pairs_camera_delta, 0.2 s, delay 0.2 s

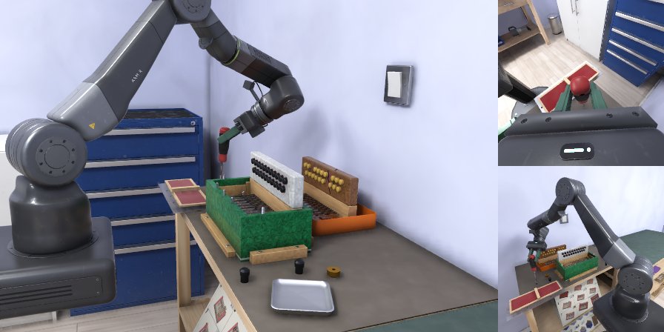R -69 -81 1268, -78 49 40, 34 -21 92, 32. Base. Camera 387, 1 -97 -23

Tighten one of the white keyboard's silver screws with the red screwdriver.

position x=+1 y=+7 z=+1 rotation rx=-5.9 ry=+4.0 rz=-15.8 grip=-10 | base forward=+0 left=+0 turn_left=+0.0
